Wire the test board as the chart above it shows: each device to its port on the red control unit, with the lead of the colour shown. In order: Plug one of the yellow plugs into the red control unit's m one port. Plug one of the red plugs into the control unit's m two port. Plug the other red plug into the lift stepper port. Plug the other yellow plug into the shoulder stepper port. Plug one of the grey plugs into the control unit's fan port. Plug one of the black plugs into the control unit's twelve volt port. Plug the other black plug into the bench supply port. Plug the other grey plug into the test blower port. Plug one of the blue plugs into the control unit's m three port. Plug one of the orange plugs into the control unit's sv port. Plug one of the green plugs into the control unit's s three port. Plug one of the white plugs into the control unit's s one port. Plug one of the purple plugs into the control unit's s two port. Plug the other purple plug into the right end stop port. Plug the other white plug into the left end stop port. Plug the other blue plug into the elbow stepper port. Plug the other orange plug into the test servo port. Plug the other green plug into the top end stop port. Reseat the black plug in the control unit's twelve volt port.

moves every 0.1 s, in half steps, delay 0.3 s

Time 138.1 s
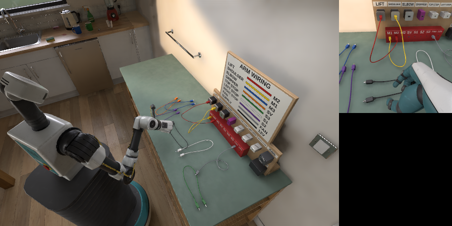C546 R485738442493585553599510498015t515526624i515568626m506544574r490540566l479540559e427740361

hold
R501496509501494498500
R512498518503486497500
R528500536507476494500
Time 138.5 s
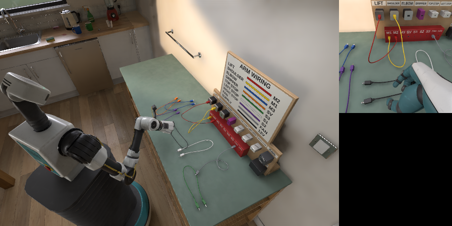C546 R486738442492584553599510498015t515526624i515568626m506544574r490540566l479540559e426740362

R537506552508466490500
R538514559509462489500
R534522558508462490500
R526522541508472492500
